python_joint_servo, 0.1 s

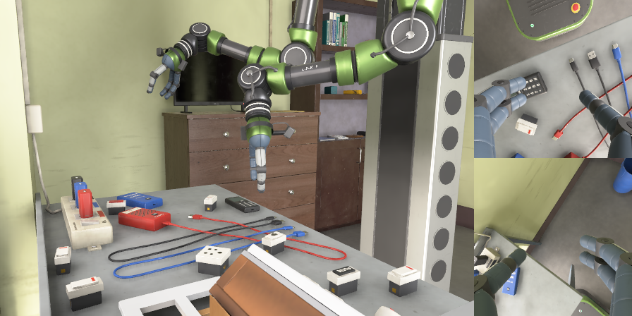R joints 42 1 110 46 -78 90, 507 -488 1030, 43 -26 -86, -73 -66 -16, 67, tips 0 -43 145, 12 41 146, -12 41 146. L joints -43 3 78 -30 -95 -70, 378 -5 811, -8 -10 -99, 39 91 -12, 67, tips 0 42 146, 12 -41 146, -12 -41 146. Torso joints 758. Base. Camera 796 774 1003, -41 -90 -16, -91 42 0
right.servo_j([0.741, 0.013, 1.922, 0.805, -1.357, 1.579])
right.gripper.move(0.067)
right.move_thumb(0.000, -0.043, 0.145)
right.move_index(0.012, 0.041, 0.146)
right.move_middle(-0.012, 0.041, 0.146)
left.servo_j([-0.750, 0.058, 1.367, -0.531, -1.657, -1.226])
left.gripper.move(0.067)
left.move_thumb(0.000, 0.042, 0.146)
left.move_index(0.012, -0.041, 0.146)
left.move_middle(-0.012, -0.041, 0.146)
torso.move(0.758)
base.move(0.000, 0.000, 0.000)

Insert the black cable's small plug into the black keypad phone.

left.servo_j([-0.698, 0.108, 1.313, -0.484, -1.863, -1.040])
left.move_index(0.012, -0.042, 0.146)
